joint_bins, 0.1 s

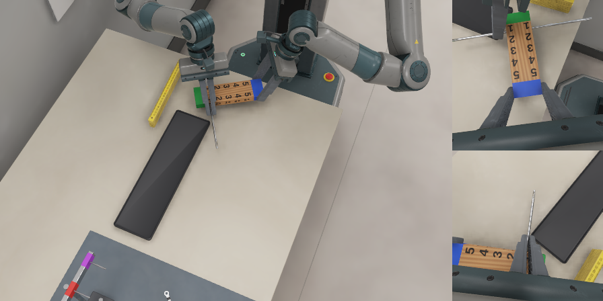R joints 48 27 -48 114 -132 99 34, 619 -93 47, 32 22 -92, 46 -89 -6, 5. L joints 50 25 -57 125 -122 98 17, 505 18 50, 17 -33 -93, -89 -46 0, 59. Torso joints 717. Camera 1353 200 1289, -44 -15 -88, -32 95 0

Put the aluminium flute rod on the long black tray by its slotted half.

130 126 127 123 128 127 126 0 128 128 128 128 128 128 128 98 128
